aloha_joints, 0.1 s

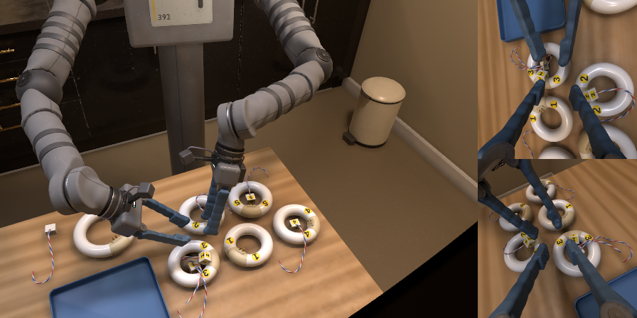R joints 64 25 -60 52 -98 85 -95, 686 -88 95, 4 75 -66, 99 -10 -5, 33. L joints 68 15 -71 75 -144 85 -65, 669 -20 89, 31 -29 -90, -94 5 -34, 46. Camera 1220 -113 835, -69 19 -70, 23 97 4
[1.184, 0.267, -1.234, 1.317, -2.514, 1.486, -1.132, 0.37, 1.116, 0.433, -1.043, 0.911, -1.710, 1.476, -1.653, 0.26]

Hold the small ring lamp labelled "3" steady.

[1.059, 0.223, -1.056, 1.235, -2.532, 1.326, -0.841, 0.70, 1.170, 0.363, -1.079, 0.846, -1.791, 1.402, -1.500, 0.26]
